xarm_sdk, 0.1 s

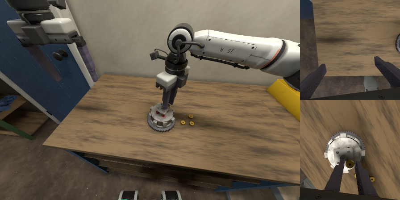R 453 -81 120, 0 0 -100, 68 -73 0, 29. L 463 270 252, 0 0 -100, 0 -100 0, 128. Base. Head 0 46. Camera 151 0 456, 70 0 -72, 0 -100 0
right.set_servo_cartesian([453.2, -81.4, 120.4, 179.9, -0.1, 43.2])
right.set_gripper_position(194)
left.set_servo_cartesian([462.8, 269.6, 251.8, 180.0, 0.0, 0.0])
left.set_gripper_position(850)
base.move(0.0, 0.0, 0.0)
head.move(0.0, 45.8)

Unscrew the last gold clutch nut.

right.set_servo_cartesian([453.2, -80.4, 120.4, 179.9, -0.1, 14.7])
right.set_gripper_position(229)
left.set_servo_cartesian([463.1, 269.3, 251.7, 180.0, 0.0, 0.0])
head.move(0.0, 45.6)
